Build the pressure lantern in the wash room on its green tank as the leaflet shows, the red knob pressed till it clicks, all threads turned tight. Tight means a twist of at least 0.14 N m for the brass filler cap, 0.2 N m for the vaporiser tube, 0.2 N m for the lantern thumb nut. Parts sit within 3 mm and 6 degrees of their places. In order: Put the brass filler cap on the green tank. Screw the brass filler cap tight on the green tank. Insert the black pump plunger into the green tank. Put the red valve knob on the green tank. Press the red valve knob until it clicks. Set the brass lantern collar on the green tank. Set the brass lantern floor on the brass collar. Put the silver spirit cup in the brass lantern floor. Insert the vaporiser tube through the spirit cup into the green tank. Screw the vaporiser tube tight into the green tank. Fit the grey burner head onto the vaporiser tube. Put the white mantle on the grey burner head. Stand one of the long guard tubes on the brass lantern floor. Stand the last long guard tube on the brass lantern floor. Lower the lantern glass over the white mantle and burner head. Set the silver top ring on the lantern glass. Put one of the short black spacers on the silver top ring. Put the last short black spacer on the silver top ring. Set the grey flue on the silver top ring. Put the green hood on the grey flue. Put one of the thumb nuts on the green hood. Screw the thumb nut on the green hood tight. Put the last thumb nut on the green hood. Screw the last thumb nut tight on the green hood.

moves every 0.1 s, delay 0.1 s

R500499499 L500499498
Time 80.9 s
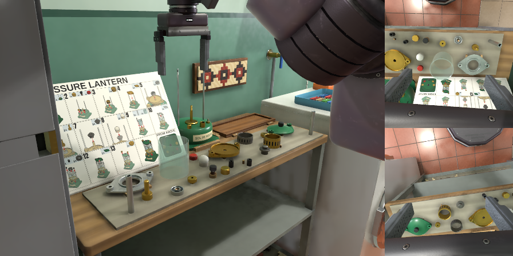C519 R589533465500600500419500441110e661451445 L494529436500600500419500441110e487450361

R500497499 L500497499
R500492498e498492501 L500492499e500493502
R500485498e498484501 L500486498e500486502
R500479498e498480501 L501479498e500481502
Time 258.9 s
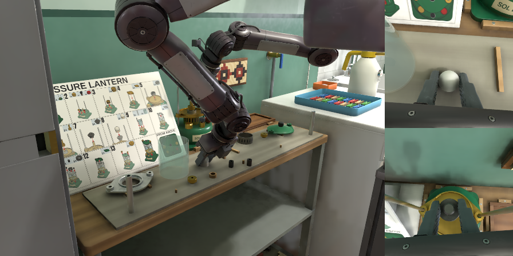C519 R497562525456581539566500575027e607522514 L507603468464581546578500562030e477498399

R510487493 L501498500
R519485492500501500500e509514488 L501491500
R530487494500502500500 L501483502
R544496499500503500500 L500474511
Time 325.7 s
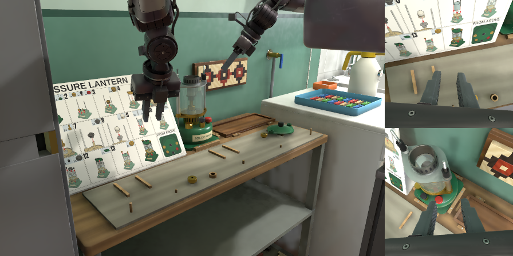C519 R530543531443581514525500597036e643493537 L472561447483591538591500541024e485471349

R552537508500513500500
R552537509500513500500
R552537509500513500500
R552537509500513500500
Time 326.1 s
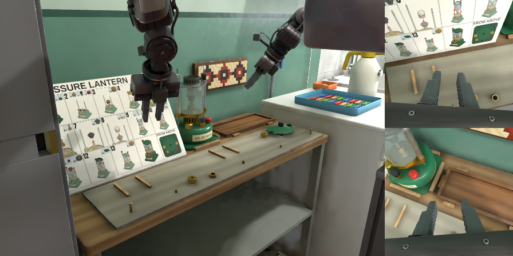C519 R550558534446581524542500591036e666492530 L472561446483591538591500541024e485471349

R553537509500513500500
R551536508500513500500
R547533508501512500500
R538527507501510500500
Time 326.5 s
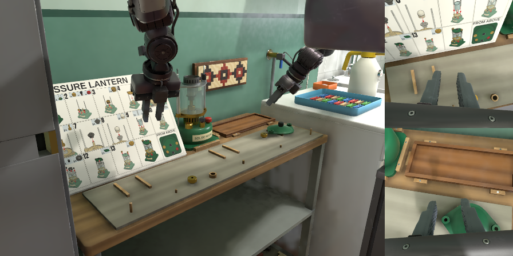C519 R574575538453581534559500581036e679485523 L472561446483591538591500541024e485471349

R526518504500507500500
R515509502
R506503501
hold
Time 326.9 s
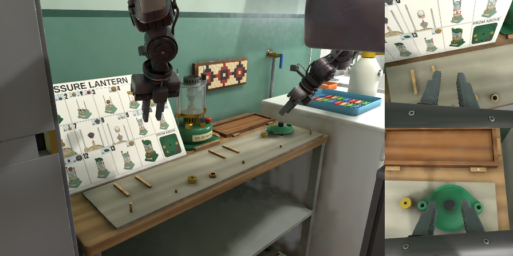C519 R588585541458581540569500572036e682483521 L472561446482591538591500541024e485471349

hold
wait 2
R499499499500501501500
R499500498
R500500498500500500500
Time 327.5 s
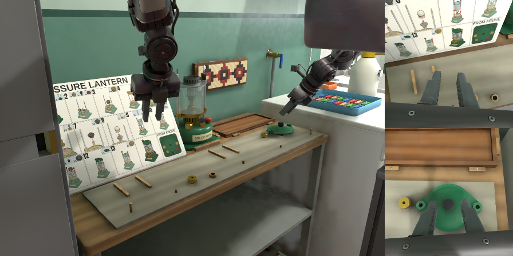C519 R589586541458581541569500572036e682483521 L472561446483591538591500541024e485471349

hold
hold
R497506502
R495513504
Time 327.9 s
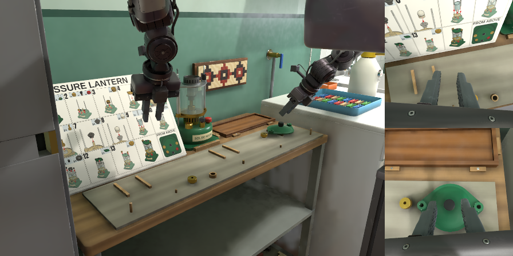C519 R589586541458581541569500572036e682483521 L472561446483591538591500541024e485471349

R495517504
R496518503
R498515501
R500512500
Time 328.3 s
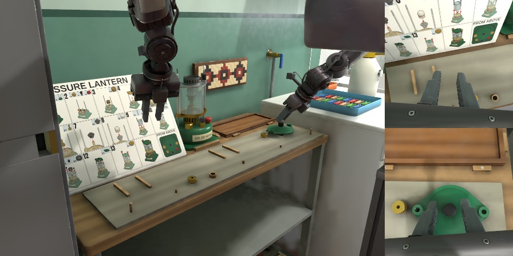C519 R586594543458581540569500572036e679490521 L472561446483591538591500541024e485471349

R501506500501500500500
R501501499
hold
R501500499500500500478
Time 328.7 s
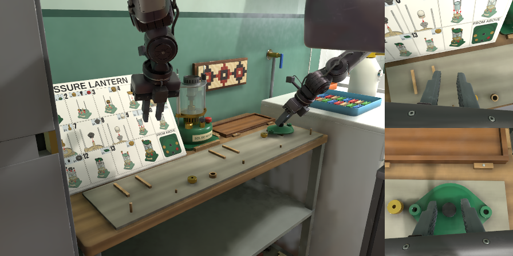C519 R586596543458581541569500572036e678492521 L472561446482591538591500541024e485471349

hold
hold
hold
hold
hold
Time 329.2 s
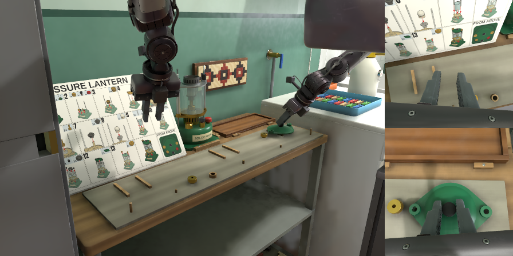C519 R586596543458581541569500572021e678492521 L472561446483591538591500541024e485471349

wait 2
R500492500 L502502499500495499515
R500482500 L504505499499488499500
R500471500 L507509497498480498500
R498462499 L509513496498472497500
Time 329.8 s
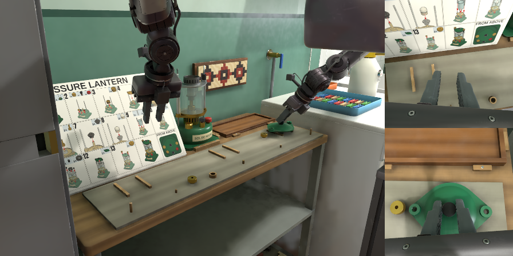C519 R586593543458581541569500572021e679490521 L473563446480591536587500549024e484472351

R486458492 L511515496498468497500
R472458486 L511516496498467496500
R461462481 L511516495498467496500
R455466478499501500500e469524516 L512516495498466496500
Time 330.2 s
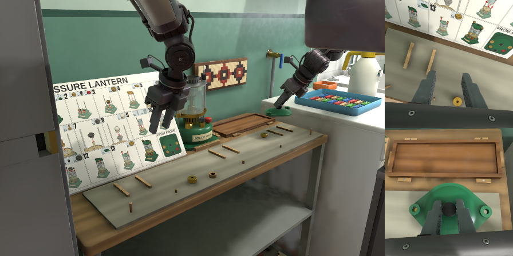C519 R580575540458581541569500572021e680484522 L477569445472593522556498583039e479479360

R453468477e455531519 L512516495498466496500
R453468478 L513516495498467496500
R455470478 L513515495498467496500e494512535
R458470479e421526513 L513514496499468497500e494501533
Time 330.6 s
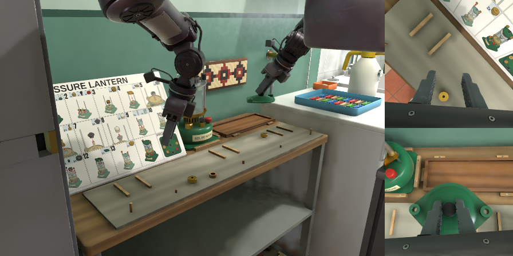C519 R561562531458581541570501572021e662497529 L481576443471595506515498599039e475488375

R466475482e428499516 L510511497501475498500e496497524
R475482487e443470519 L508507497501481498500e498497514
R480486489e454456518 L508506497501484498500e499497511
R483486490500501500500e459456512 L508506498501486499500e498498510
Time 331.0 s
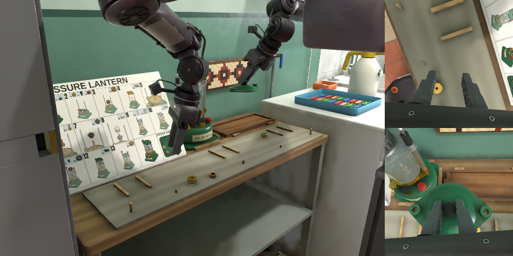C519 R543550523458581541570500572021e633497537 L486582442476597493470499595039e473488385

R478483488e456456506 L509507499502483499500e499497513
R466475483e445449497 L511511499503475497500e500498514
R456469480e440443488 L513514499503469497500e500503510
R453467479e444442479 L514516497503467496500
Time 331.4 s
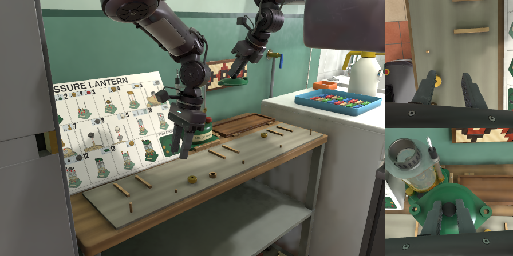C519 R531542518458581541570500571021e612476539 L490586442481598490443497582039e472486390

R454470485500500500500e456445474 L515516497503467496500
R456476500500500500500e471455476 L515514498503468497500
R463483513e483467481 L514512500503472498500
R477491516e493480489 L511508500502480498500
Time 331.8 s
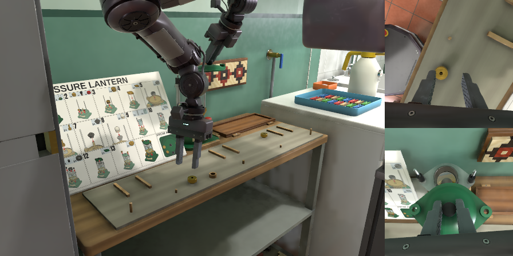C519 R510530513459581542571499570021e592452529 L496593440492599487410499544039e474491390

R489497513 L507505500501488499500
R497499507500500501500 L503501500
R501499501 L502499500500499500500
hold
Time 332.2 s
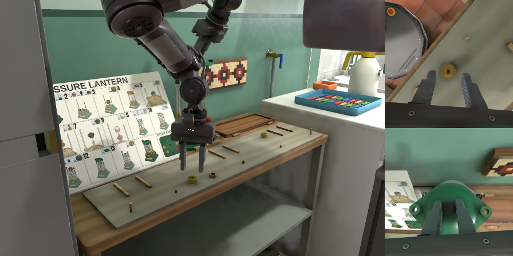C519 R503528518459581542571500571021e590447526 L499596441497599488403500524039e474492390

hold
hold
hold
R503499501
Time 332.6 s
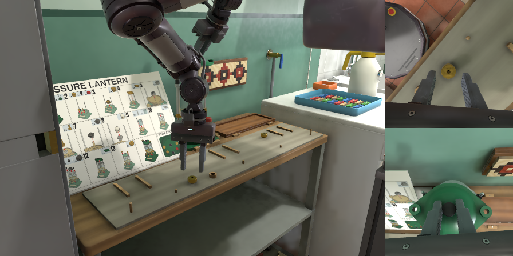C519 R503528518459581542571500571021e590447526 L499596440497599488403500524039e474492389

hold
hold
hold
R499500503 L501504498
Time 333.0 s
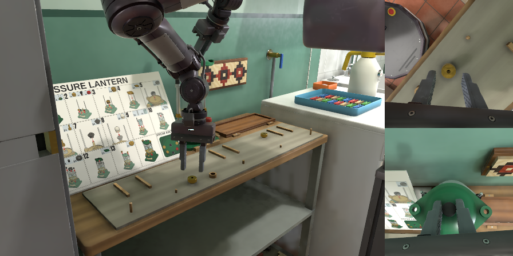C519 R503528518459581542571500571021e590447526 L499596440497599488403500524039e474492390

R496501507 L501510497
R493502512 L501512498
R490501514 L501512499
R491501512 L501511499
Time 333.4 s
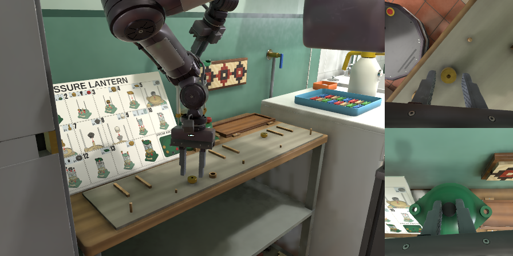C519 R500529522459581542571500570021e590448527 L498600440497599488403500524039e475494390

R495501509500500500500 L502509499501500500479
R499501504
R501502501 L501500499500500500500
R502506500 L501499500
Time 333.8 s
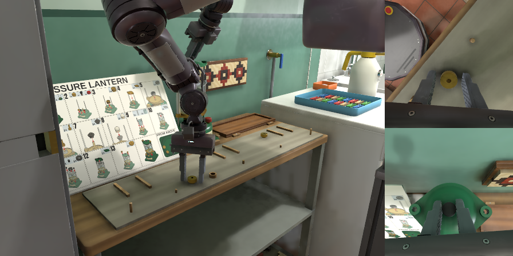C519 R497530525459581542571500570021e589449526 L499604439497599488403500524039e475495390

R502509500
R502514500
R502517499
R502515499
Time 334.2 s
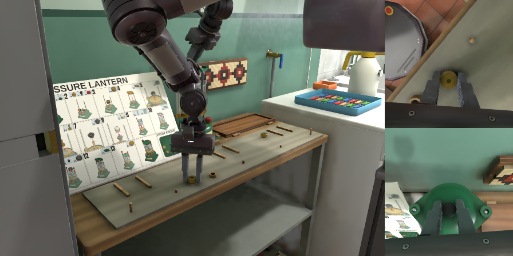C519 R497536525459581542571500570021e589452527 L499604440497599488403500524025e475495390

R502509500
R502504500
hold
hold
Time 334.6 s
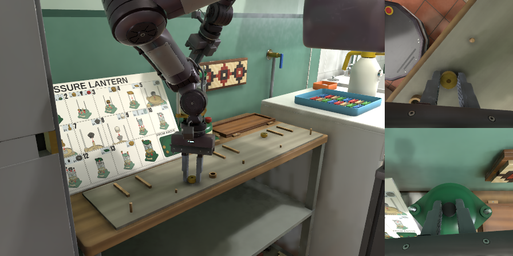C519 R497539525459581542571500570021e588454527 L499604440497599488403500524025e475495390

hold
R501501500500500500510 L501492500
L501483502500499500500
L500474508500496500500
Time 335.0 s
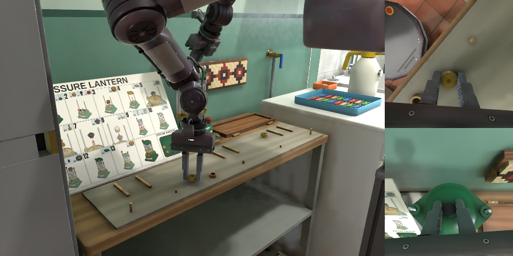C519 R497539525459581542571500570021e588454527 L499603440497599488403500524025e475495389

L499467517500493500500
L497462529499488500500e494483525
R502497499 L496459539499484500500e492471538
R506492497 L495458543500482500500e494463542
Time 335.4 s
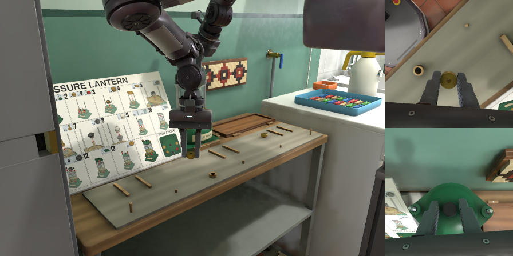C519 R497539525459581542571500570031e588455527 L497587449499599488400500510025e473490394

R510486494500499500500 L496457543500482500500e498460541
R513483494500494502500 L496457542500482500500e502457541
R515483497501487505469e532489517 L496457541500481501500e508455538
R516489504501478509500e551494525 L496457543500481501500e512455537
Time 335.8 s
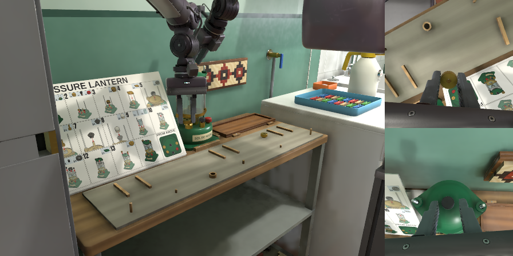C519 R501534523454580539566501575031e592452529 L495568468503599488402500481025e472472411

R516494509501471511500 L496458544500482500500e516460535
R517497511501468512500 L496458544500482500500e519466532
R516496511502467513500 L495457544500482500500e522469531
R516496509502467513500 L493459542500482500500e524477532
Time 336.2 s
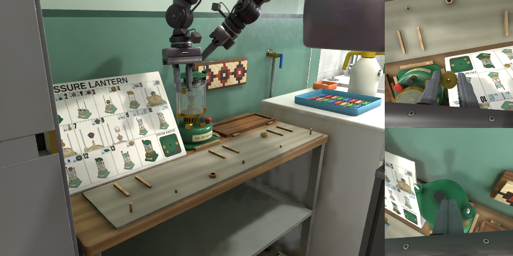C519 R508531527430570515528507596000e618451539 L493549488506599489411500454025e479454426

R517495509502468513500 L491462542501482500500e527481533
R518496509502468513500 L485472541501482500500e530490537
R518497508502470512500e521518500 L480481539500484501500
R513498506502477509500e512517501 L483490529500488501500
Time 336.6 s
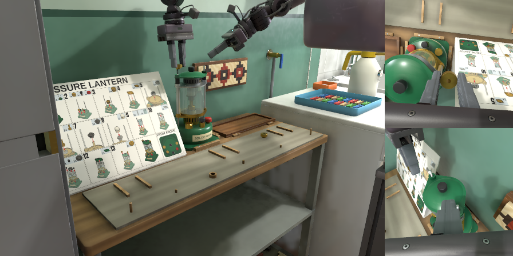C519 R515530532419555480478504598000e639457541 L487535507508599491427500432025e490445439

R509498503501485506500e502510501 L488496517501493500500
R504498499501493503500 L492499505501497500500
L497500497
hold
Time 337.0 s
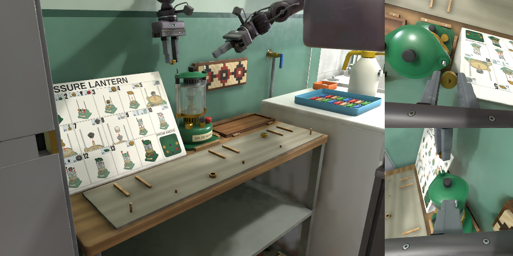C519 R518529534420550465460500592000e643462541 L482533515509599492434500425025e498448449

hold
hold
hold
L500501497
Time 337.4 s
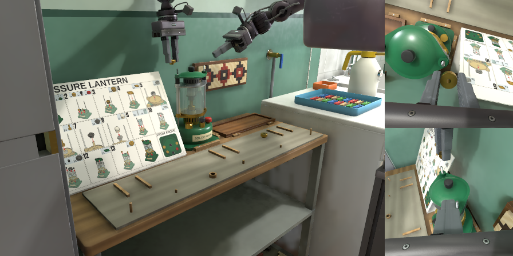C519 R518529533420550466460500592000e643462541 L483533515509599492434500425025e498448449

R498500498 L500501495
hold
hold
hold
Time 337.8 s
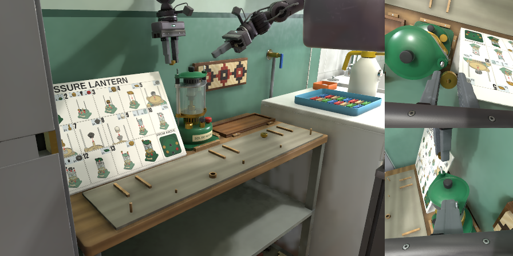C519 R518529533420550466460500592000e643462541 L482534514509599492434500425025e497448448

R501499499
L502500498
L506501497
L510502497
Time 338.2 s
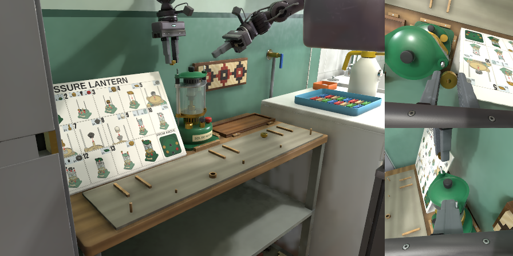C519 R518529533420550466460500592000e643462541 L483534515509599492434500425025e497448448

L511501497
L511502497
L506503498
L502504498
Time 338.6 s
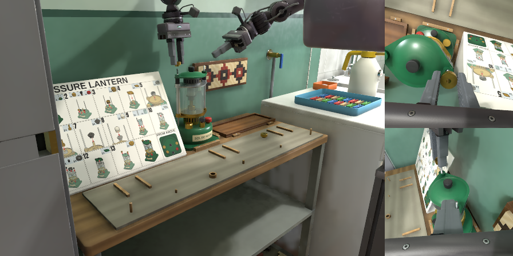C519 R518529533420550466460500592000e643462541 L487535514509599492434500425025e496447447

L500505498
L500507498
L500508497
L501508497
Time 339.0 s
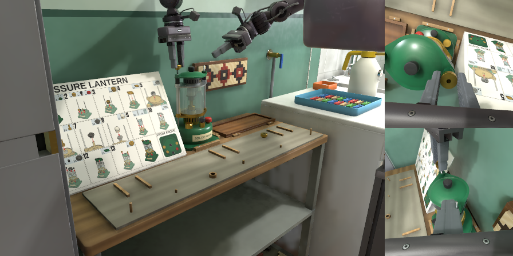C519 R518529533420550466460500592000e643462541 L487538514509599492434500425025e496449448

L501507497
L500506498
L501503498501499499504
L501501498
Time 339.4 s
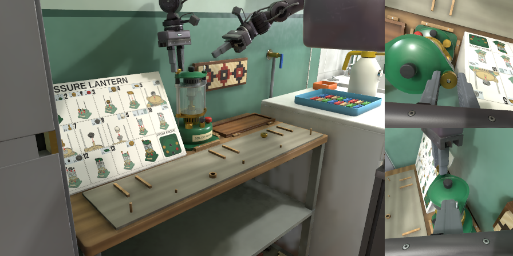C519 R518529533420550466460500592000e643462541 L487541514509599492434500425025e496451448

L501501498500500500500
hold
hold
hold
R494500496 L501500497500524500500
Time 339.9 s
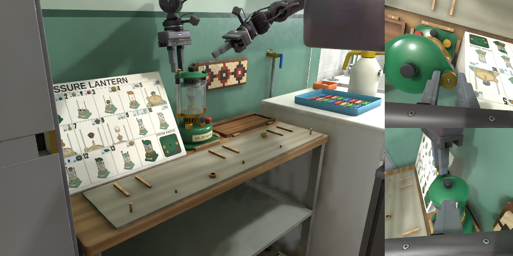C519 R518529533420550466460500592000e643462541 L487541514509599492434500425025e495451448

R488501493 L500500497500548499500
R481503490 L500500497500557499500e518489511
R476503487500500500500 L500500498500558500500
R473503485 L500500498500558500500e508496504
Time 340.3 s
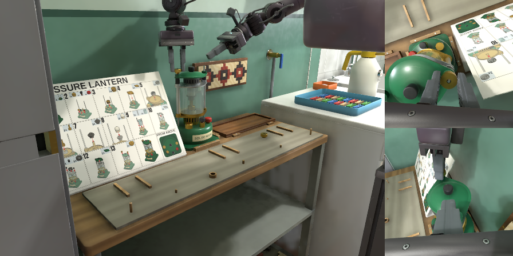C519 R513530531420550465460500592000e638463542 L487541514504599488404500472025e500447450

R473504486 L500500498500558500500e501501501
R476505487 L500500498500558500500e498499498
R482505489500500500500 L500500498500558499500e495499495
R489506493 L501500499500558499500e492501493
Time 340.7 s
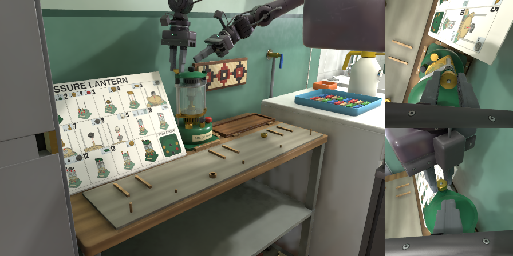C519 R500533525421550465460500592000e627465542 L486541514492599491425500566025e501444450

R495508496 L501500499500557500500e490502492
R498508498 L501500499500557500500e489501491
R500507498 L502500499500557499500e488502490
L502500499500557499500e489502490
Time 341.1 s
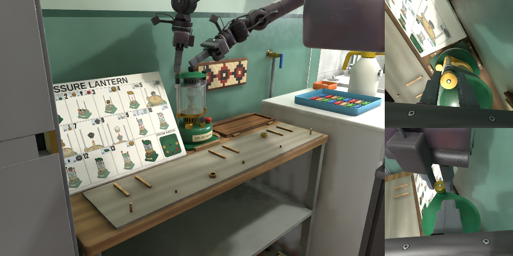C519 R497536524420549465460500592000e622467542 L486541515488599500503500600025e496443445

L502500499500557500500e489503489
L502500499499558500500
L502500498499558500500
L502500498499557500500
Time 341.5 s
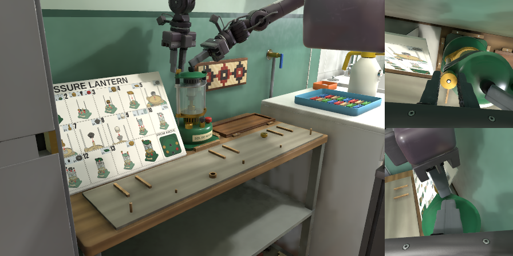C519 R497536524420549465460500592000e622467542 L486541515492599510579500562025e491442439

L502500498499557500500
L502500498499556500500
L502500497499555500500e505497504
L502500497500555500500e502503505
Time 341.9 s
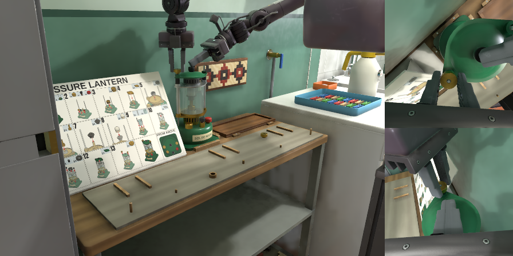C519 R497536524420549465460500592000e622467542 L487541515502599512598501480025e492438437

L502500497500555500500e504504508
L502500497500554500500e506505511
R503505499 L502500497500554500500e508506514
L501500497500555500500e511506516
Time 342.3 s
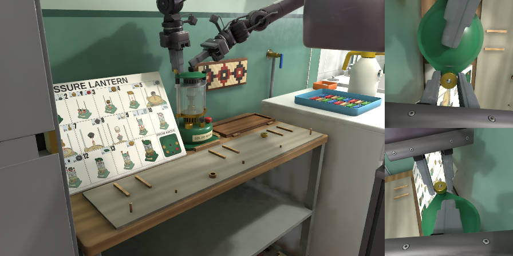C519 R497536524420549465460500592000e622467542 L487541515510599508559501419025e493438439

L501500497500555500510
L501500497500540501508
L501500497500518501500
L501500498500505500500
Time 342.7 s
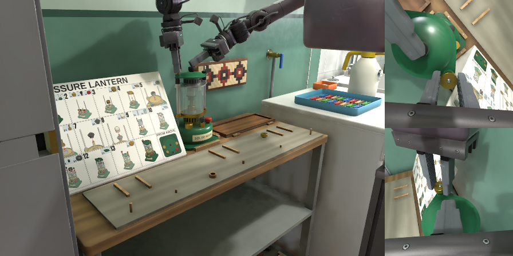C519 R497536524420549465460500592000e622467542 L487541515512599499486501401025e498438444

hold
hold
hold
hold
hold
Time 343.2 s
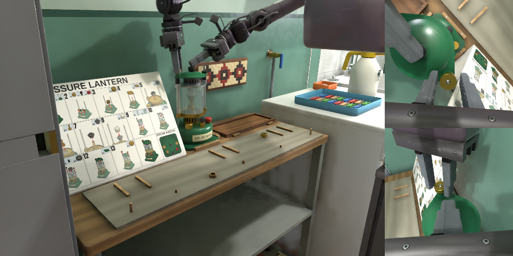C519 R497536524420549465460500592000e622467542 L488541514512599499484501401033e499437444

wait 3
L499498499
hold
hold
L500500499500479500500e491510498
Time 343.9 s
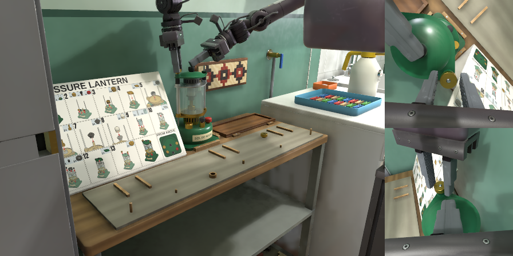C519 R497536524420549465460500592000e622467542 L487541514512599499484501401033e499437444

L500500500500457500500e479519491
L499500499500448499500e475524487
L498500498500445499500
L499500498500443500500
